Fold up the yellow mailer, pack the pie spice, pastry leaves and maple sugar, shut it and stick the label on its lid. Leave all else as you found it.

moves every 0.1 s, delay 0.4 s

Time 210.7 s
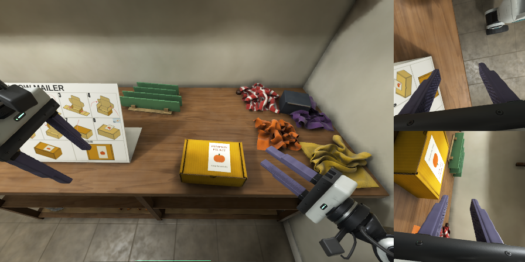C549 R549595310445517582501402521044e633551206 L425583297510599503495503400077e364528245 E500549

R501500499 L501500501
hold
hold
hold
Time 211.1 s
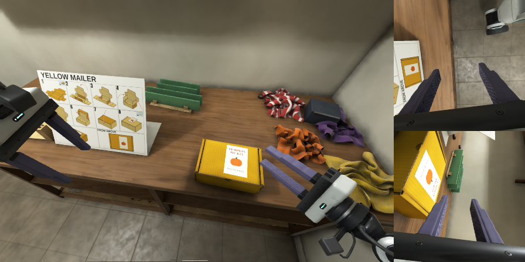C549 R549595310445517582501402521044e633551206 L425583297510599503496503400077e364528244 E500549

R490496506503497499500
R481492511507494497500e508500534
R480491514508494495500e506503533
R479490514508494495500e497522514
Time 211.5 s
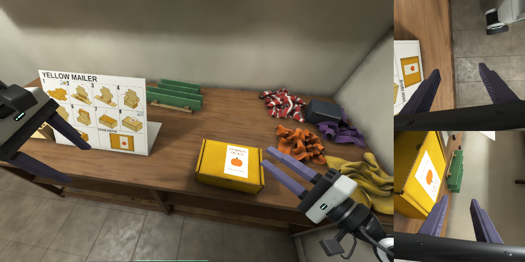C549 R549595310445517582501402521044e633551206 L425583297510599503496503400077e364528244 E500549

R475488514509492495500e488542499
R473488515510491495500e480553497
R471488517510491495500e474557501
R465487521512490494500e466562514
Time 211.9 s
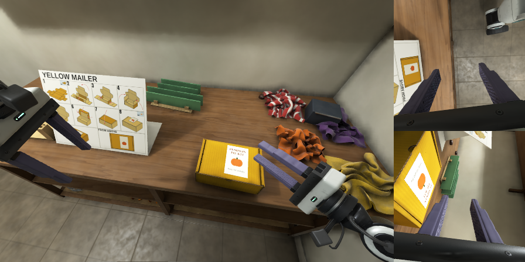C549 R542592315440512579495401511044e634556216 L425583297510599503496503400077e364528244 E500549

R458485525515487492500e464556532
R452486529517485491500e463546548
R449489530518485491500
R448495530519484490500
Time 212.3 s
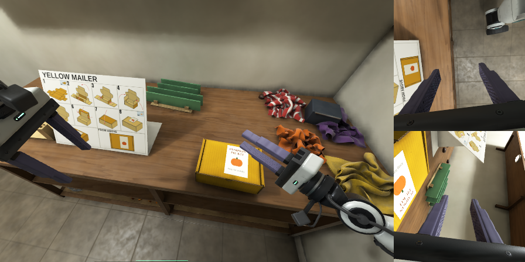C549 R531587321432506573488401497044e627573216 L425583297510599503496503400077e364528244 E500549

R448499530520483489500
R448503530520483489500
R449507530520484490500
R450509530519484490500
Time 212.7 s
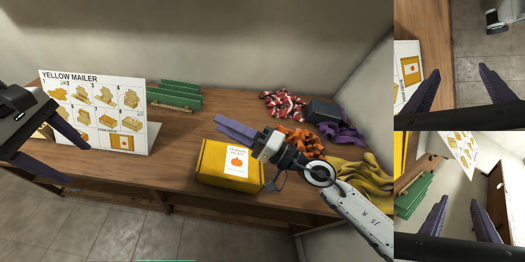C549 R511581333418499558479407469044e610594235 L425583297510599503496503400077e364528244 E500549

R450510529519485490500
R455510526517487491500
R462510522514489492500
R477507514508493494500
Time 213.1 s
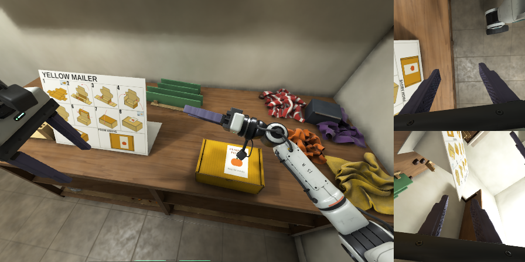C549 R488582346406498534479425437044e588600260 L425583297510599503496503400077e364528245 E500549

R491503505503498497500
hold
hold
hold
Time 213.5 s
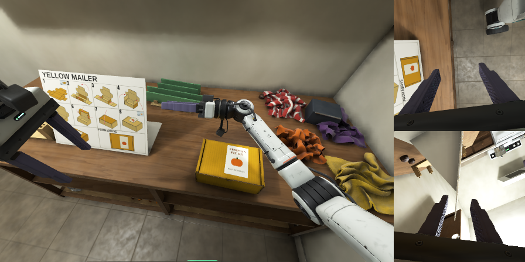C549 R468586357401504514486447416044e568591281 L425583297510599503496503400077e364528245 E500549

hold
hold
R501501500
hold
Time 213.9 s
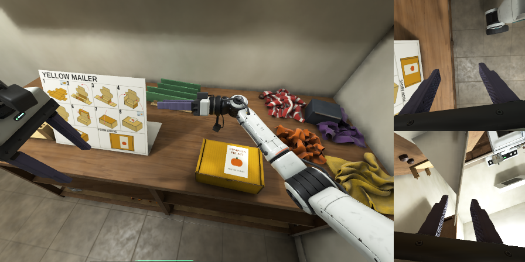C549 R466587358401506512487450415044e565589283 L425583297510599503496503400077e364528244 E500549

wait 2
R479500504
R460500507
R459499506
R470500504500500500500
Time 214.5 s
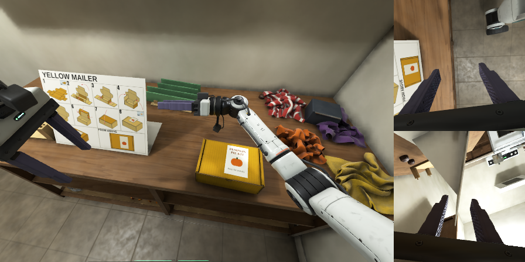C549 R466587358401506512487450415044e566589283 L425583297510599503496503400077e364528244 E500549

R478500504
R484500503
R491500501
hold
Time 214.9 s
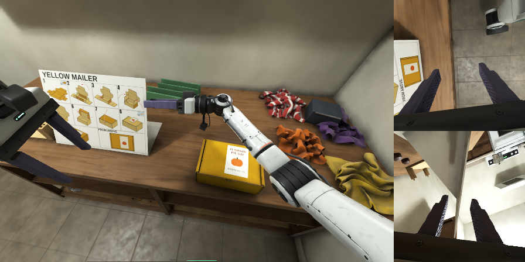C549 R451587361401506511487450415044e553585287 L425583297510599503496503400077e364528245 E500549

hold
R500500501500500500460
R500500500500500500460
R500499500500500500460
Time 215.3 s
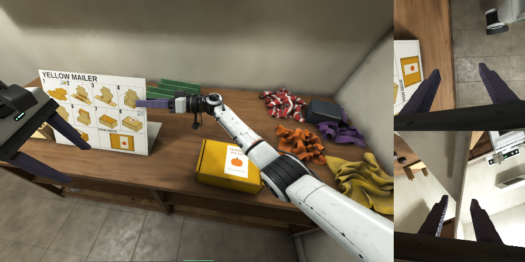C549 R446587362401506511487450415044e550583288 L425583297510599503496503400077e364528245 E500549

hold
R500500500500500500477
hold
hold
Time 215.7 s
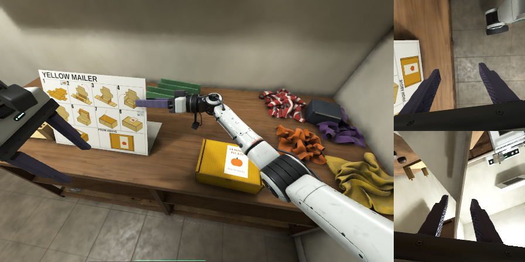C549 R446587362401506512487450415023e550583288 L425583297510599503496503400077e364528244 E500549

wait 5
R510501493
R521500485499501500500
R530500480e532523481
R533500477500500500500
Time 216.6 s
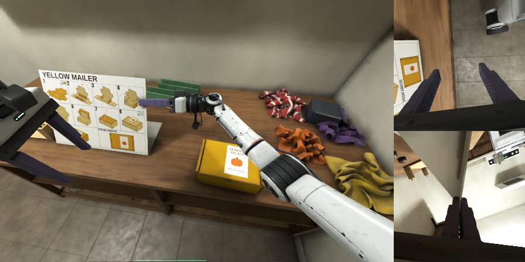C549 R446587362401506511487450414002e550583288 L425583297510599503496503400077e364528244 E500549

R533500476500501500500
R533500475
R533500475
R532500476499500500500
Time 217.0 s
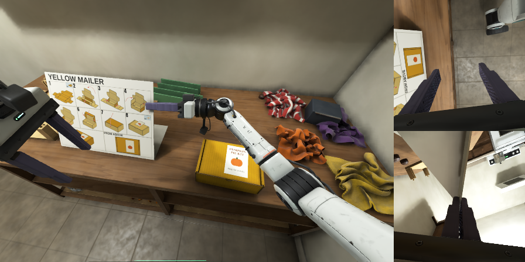C549 R456587355401506513485450415002e559590283 L425583297510599503496503400077e364528244 E500549

R529500478
R524500482500500500540
R513500490500500500540
R503500497499500500540
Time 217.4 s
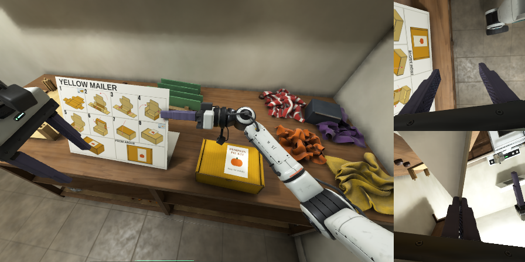C549 R470587344401506515484450415002e574597273 L425583297510599503496503400077e364528244 E500549

R500500500499499500540
hold
hold
hold
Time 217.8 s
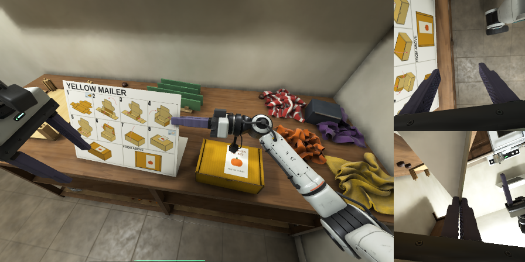C549 R479587338402506516483450415015e584599265 L425583297510599503496503400077e364528244 E500549

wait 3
R520499497
R541497494500500500540
R554490495500500500540
R559483499500500500535
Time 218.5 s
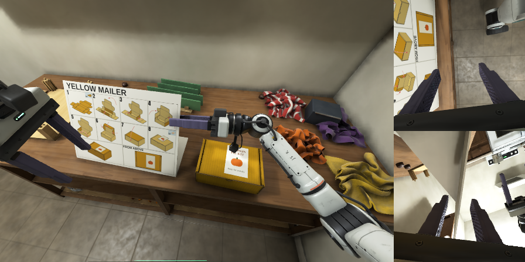C549 R479587338401506515484449415043e584598266 L425583297510599503496503400077e364528244 E500549

R559474504
R556468507
R549468508e518484503
R540474507
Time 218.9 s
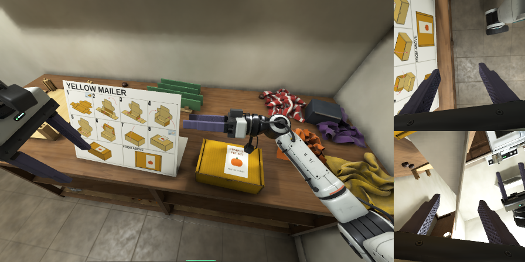C549 R494585337401506516483449415083e594597261 L425583297510599503496503400077e364528244 E500549

R523485505
hold
R500499501
hold
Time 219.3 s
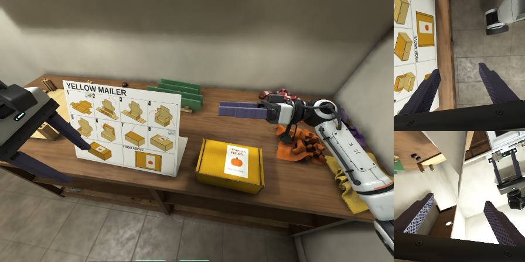C549 R518572339401507516483449415100e605590260 L425583297510599503496503400077e364528244 E500549

hold
hold
hold
hold
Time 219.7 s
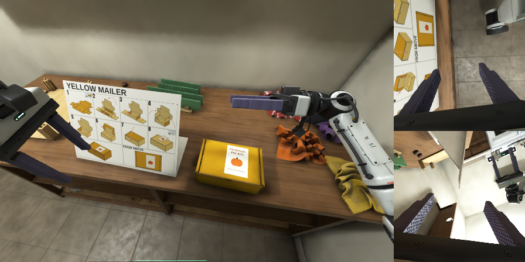C549 R524568340401506516483449415100e607587260 L425583297510599503496503400077e364528244 E500549

hold
hold
hold
hold
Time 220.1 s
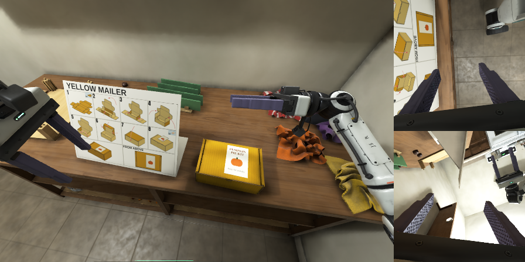C549 R524568341401506516483449415100e607587260 L425583297510599503496503400077e364528244 E500549

hold
hold
hold
hold
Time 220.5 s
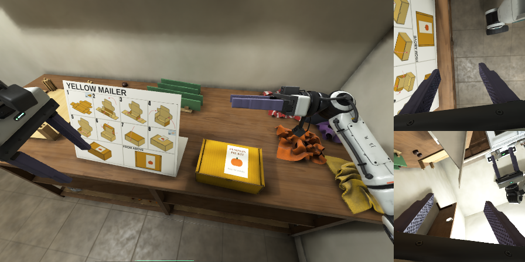C549 R524568340401506516483449415100e607587260 L425583297510599503496503400077e364528244 E500549

done
